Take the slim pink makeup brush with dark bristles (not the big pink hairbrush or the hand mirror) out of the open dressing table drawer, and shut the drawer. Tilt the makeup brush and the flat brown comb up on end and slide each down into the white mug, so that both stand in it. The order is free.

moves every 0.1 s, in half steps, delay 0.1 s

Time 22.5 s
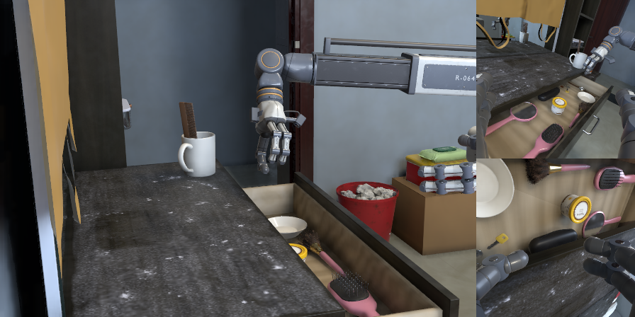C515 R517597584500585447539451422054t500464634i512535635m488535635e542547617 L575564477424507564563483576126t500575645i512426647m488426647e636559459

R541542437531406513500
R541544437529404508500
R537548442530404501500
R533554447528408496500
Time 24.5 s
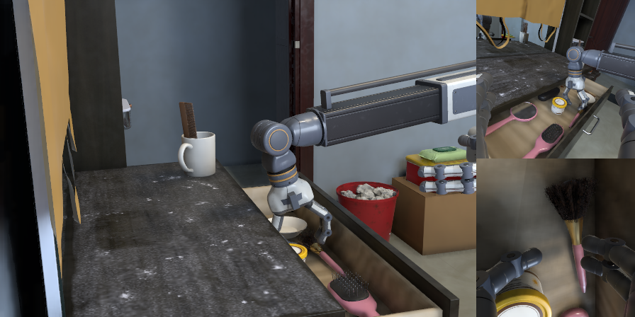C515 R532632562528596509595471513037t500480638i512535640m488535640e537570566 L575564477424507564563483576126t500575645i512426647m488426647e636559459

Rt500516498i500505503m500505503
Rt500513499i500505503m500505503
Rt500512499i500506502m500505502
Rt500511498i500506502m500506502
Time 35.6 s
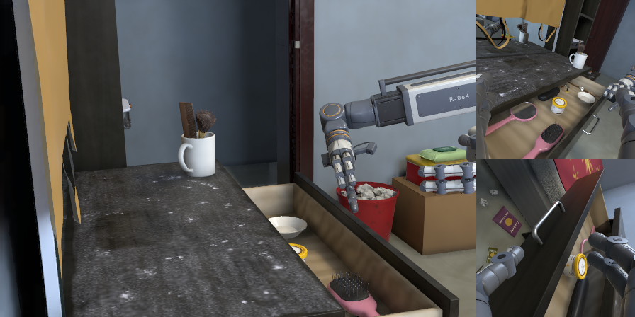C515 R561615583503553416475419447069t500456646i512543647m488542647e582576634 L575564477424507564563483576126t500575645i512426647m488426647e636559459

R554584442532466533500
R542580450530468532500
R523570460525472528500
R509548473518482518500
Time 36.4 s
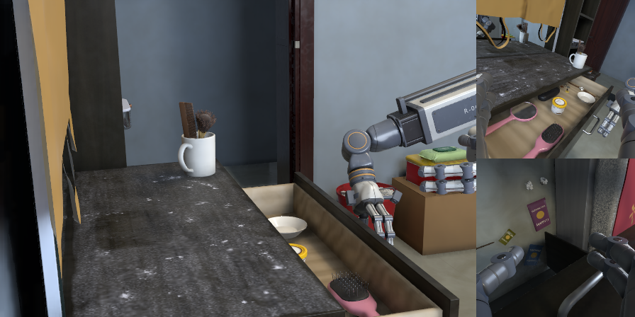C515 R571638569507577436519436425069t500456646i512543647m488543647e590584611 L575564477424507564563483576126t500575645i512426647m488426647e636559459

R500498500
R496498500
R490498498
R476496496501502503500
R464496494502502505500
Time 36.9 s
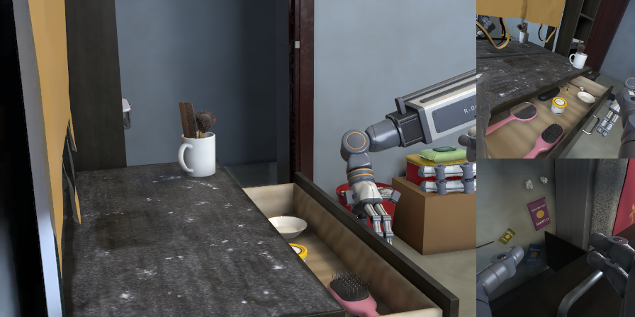C515 R570638568507577436519436425069t500456646i512543647m488543647e589584611 L575564477424507564563483576126t500575645i512426647m488426647e636559459

R448494489506504511500
R430494486510508517500
R420492484512512522500
R415490485515512528500
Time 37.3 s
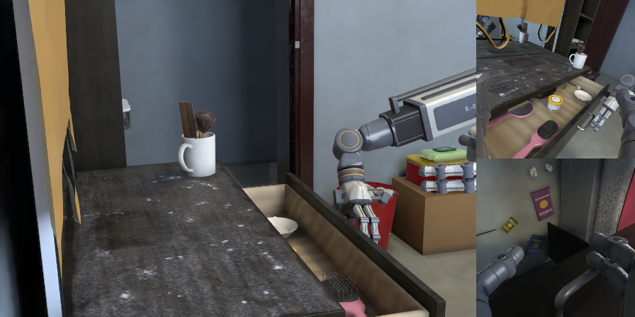C515 R560638566500580440523441422069t500456646i512543647m488542647e584582607 L575564477424507564563483576126t500575645i512426647m488426647e636559459

R414490484516514530500m500502500
R414490484516514530500
R414490484517514531500
R413490481517516533500
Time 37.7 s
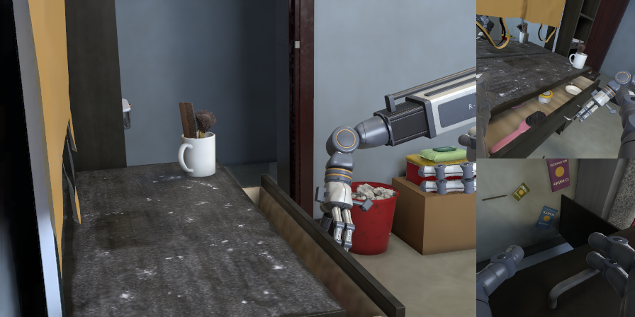C515 R543637563479584449528455415069t500456646i512543647m488542647e579580600 L575564477424507564563483576126t500575645i512426647m488426647e636559459

R414488482518516535500m500503500
R414488482518516535500
R421488482515514532500
R427488483513514527500
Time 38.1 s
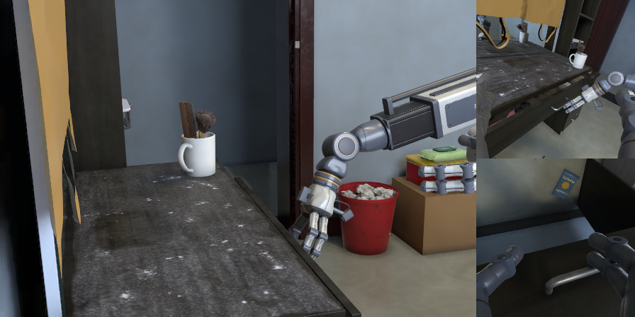C515 R526636560455582463529475408069t500456646i512543647m488542646e576580590 L575564477424507564563483576126t500575645i512426647m488426647e636559459

R441490486509510519500
R452492491504506510500
R466492493500504504500m500504500
R478492495
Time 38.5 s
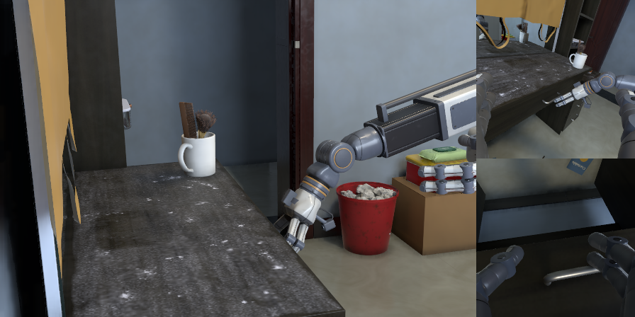C515 R514635558443577472528486405069t500456646i512543647m488542646e571582584 L575564477424507564563483576126t500575645i512426647m488426647e636559459

R488494497
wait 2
Rm500504501
R492492499m500505501
R487492499
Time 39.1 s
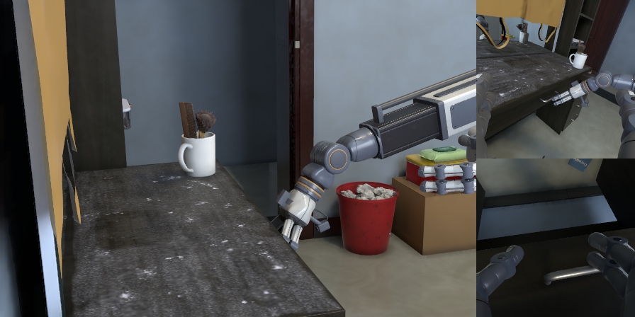C515 R511635557442577472527486405069t500456646i512543647m488542646e569582583 L575564477424507564563483576126t500575645i512426647m488426647e636559459

R484494498
R484494496m500504500
R486494497
R486494497
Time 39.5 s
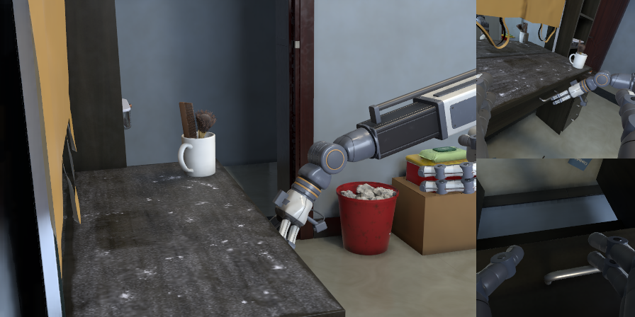C515 R510635557442577472528486405070t500456646i512543647m488543647e567583582 L575564477424507564563483576126t500575645i512426647m488426647e636559459

R486494497m500504499
R486492498
R486492498
R482492497
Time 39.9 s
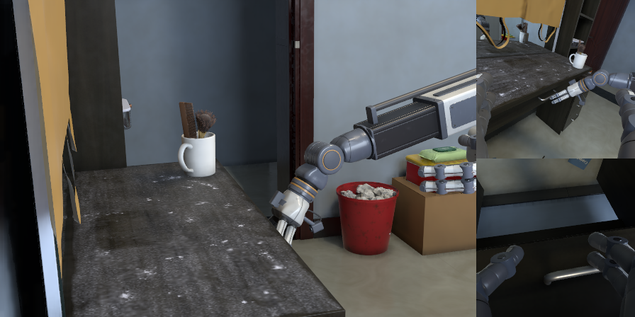C515 R508635556443577472528486405069t500456646i512543647m488543646e565583582 L575564477424507564563483576126t500575645i512426647m488426647e636559459

R500498500500500500500
hold
hold
hold
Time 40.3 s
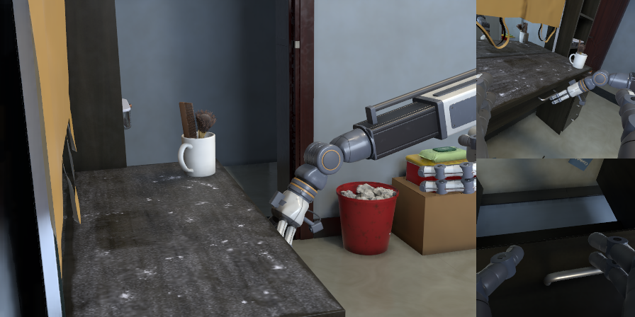C515 R508636556443577472529487405070t500456646i512543647m488545646e565583582 L575564477424507564563483576126t500575645i512426647m488426647e636559459

Rm500501501
hold
Rt500498500i500502500m500503501
R506494502t500489500i500511500m500512500
R516492504t500487500i500513500m500516499
R534486507m500516499
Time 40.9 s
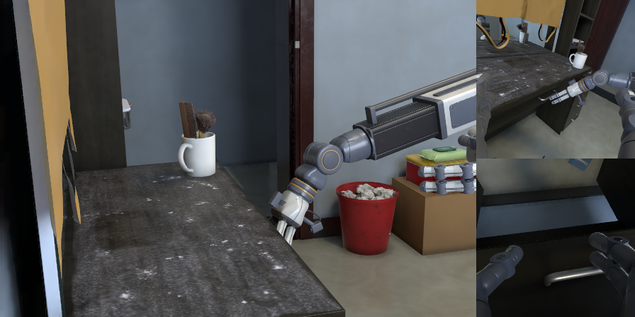C515 R508636556443577472529487405075t500454646i512545647m488547647e565583582 L575564477424507564563483576126t500575645i512426647m488426647e636559459

R549482512i500505500m500508499
R561480514m500499500
R567478515m500495500
R567478515m500495500
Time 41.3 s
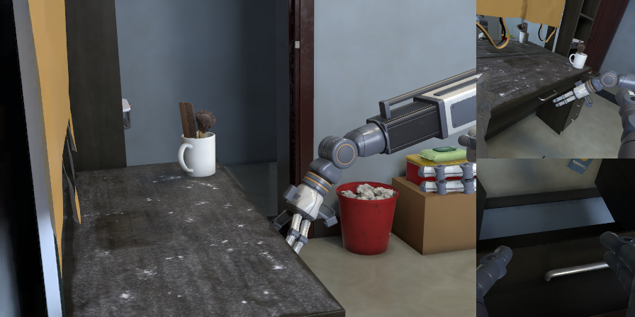C515 R517633558443577472528486405097t500444646i512555647m488561646e575580584 L575564477424507564563483576126t500575645i512426647m488426647e636559459

R561478514
R547482511
R534488507
R518494503
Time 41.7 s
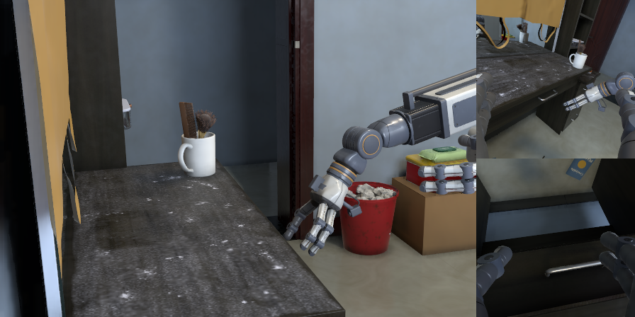C515 R530629561443577472528486405096t500443646i512555647m488556646e587576588 L575564477424507564563483576126t500575645i512426647m488426647e636559459

hold
hold
hold
hold
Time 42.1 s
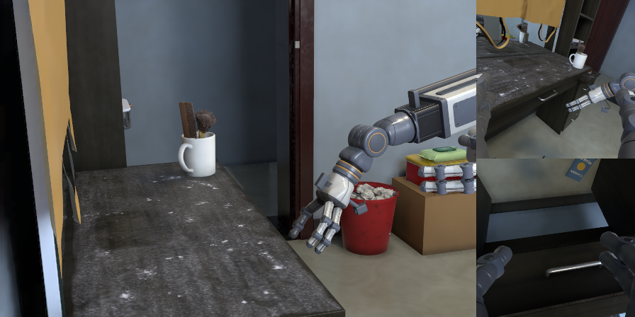C515 R532628562443577472528486405096t500443646i512555647m488556646e589576588 L575564477424507564563483576126t500575645i512426647m488426647e636559459

hold
hold
hold
hold
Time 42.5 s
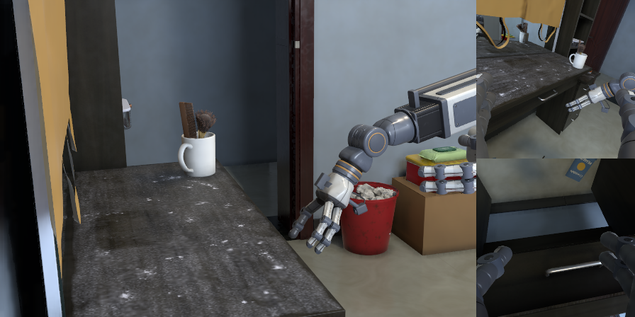C515 R532628562443577472528486405096t500443646i512555647m488556646e589576588 L575564477424507564563483576126t500575645i512426647m488426647e636559459

hold
hold
hold
hold
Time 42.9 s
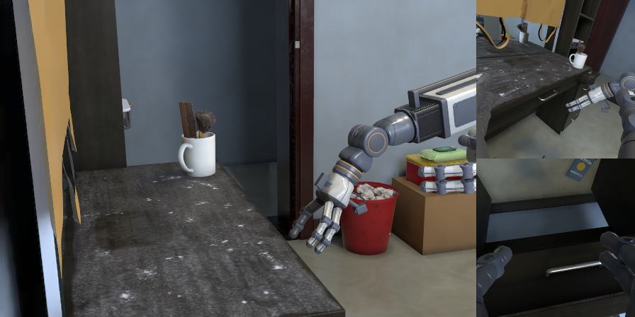C515 R532628562443577472528486405096t500443646i512555647m488556646e589576588 L575564477424507564563483576126t500575645i512426647m488426647e636559459

done
